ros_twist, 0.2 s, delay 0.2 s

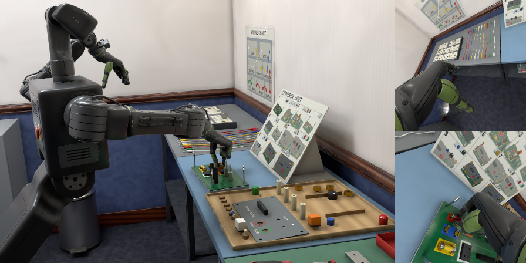R 578 108 33, -2 -3 -100, 97 -23 -1, 5, tips 15 29 125, 17 52 126, 7 45 62, -10 43 56, -22 42 50. L 300 501 321, -1 0 -100, -94 -35 1, 96, tips 15 12 123, 21 -106 124, 4 -106 125, -13 -107 122, -28 -104 102. Base. Camera -176 -1339 579, 40 88 -25, 90 -42 -5

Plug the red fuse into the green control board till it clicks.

right_twist: {linear: {x: 0.000, y: 0.000, z: 0.000}, angular: {x: 0.00, y: 0.00, z: 0.00}}
right_gripper: {position: 0.010}
right_thumb: {thumb_x: 0.000, thumb_y: 0.033, thumb_z: 0.004}
right_index: {index_x: 0.004, index_y: -0.024, index_z: 0.002}
right_middle: {middle_x: 0.000, middle_y: -0.005, middle_z: 0.014}
right_ring: {ring_x: 0.001, ring_y: 0.007, ring_z: 0.004}
right_little: {little_x: 0.000, little_y: -0.006, little_z: 0.012}
left_twist: {linear: {x: 0.000, y: 0.000, z: 0.000}, angular: {x: 0.00, y: 0.00, z: 0.00}}
left_gripper: {position: 0.096}
left_thumb: {thumb_x: 0.000, thumb_y: 0.000, thumb_z: 0.000}
left_index: {index_x: 0.000, index_y: 0.000, index_z: 0.000}
left_middle: {middle_x: 0.000, middle_y: 0.000, middle_z: 0.000}
left_ring: {ring_x: 0.000, ring_y: 0.000, ring_z: 0.000}
left_little: {little_x: 0.000, little_y: 0.000, little_z: 0.000}
cmd_vel: {linear: {x: 0.000, y: 0.000}, angular: {z: 0.00}}
